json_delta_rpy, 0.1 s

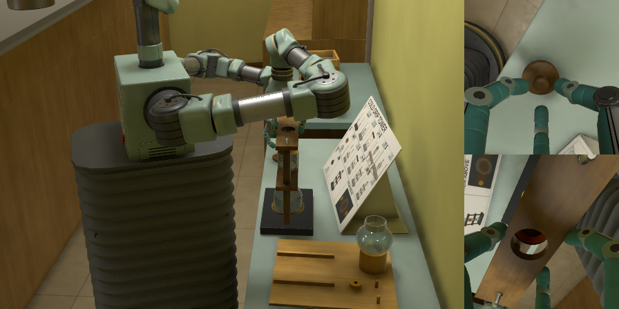R 370 -41 280, -1 -1 -100, -94 35 0, 66, tips 0 -51 146, 31 19 146, -29 19 146. L 483 321 63, 0 0 -100, 71 71 0, 34, tips 0 25 146, 21 -13 146, -22 -13 147. Base. Camera -118 -1537 933, 20 88 -42, 97 -24 -4

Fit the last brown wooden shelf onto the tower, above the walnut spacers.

{"right": {"grip": 0.36, "thumb": {"thumb_x": 0.0, "thumb_y": -15.3, "thumb_z": 2.8}, "index": {"index_x": 1.0, "index_y": 8.1, "index_z": 1.9}, "middle": {"middle_x": -1.9, "middle_y": 11.0, "middle_z": 3.0}}}
